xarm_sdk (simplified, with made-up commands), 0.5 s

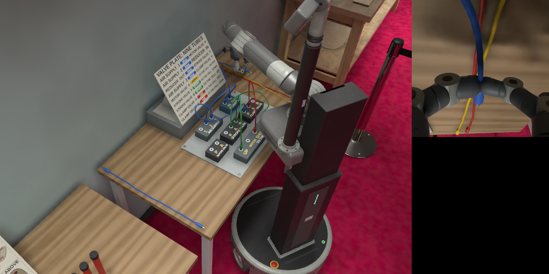R 710 -73 907, -23 -24 -94, 56 -82 8, 0, tips 0 -11 158, 30 94 176, 0 9 160, -30 93 177. Base. Camera -870 907 2344, 61 -28 -74, -42 -91 0
arm.set_servo_cartesian([709.9, -73.4, 907.2, 175.3, 18.8, 32.7])
arm.set_gripper_position(0)
arm.move_thumb(0.0, -11.2, 158.1)
arm.move_index(30.3, 93.9, 176.1)
arm.move_middle(0.0, 8.8, 160.0)
arm.move_ring(-30.3, 92.9, 177.3)
base.move(0.0, 0.0, 0.0)

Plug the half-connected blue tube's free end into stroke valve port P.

arm.set_servo_cartesian([689.1, -94.0, 939.7, 175.4, 18.9, 35.0])
arm.move_thumb(0.0, -2.9, 152.8)
arm.move_index(30.3, 93.4, 176.3)
arm.move_middle(0.0, -5.7, 151.7)
arm.move_ring(-30.3, 94.0, 176.2)
base.move(0.1, 0.0, 0.0)
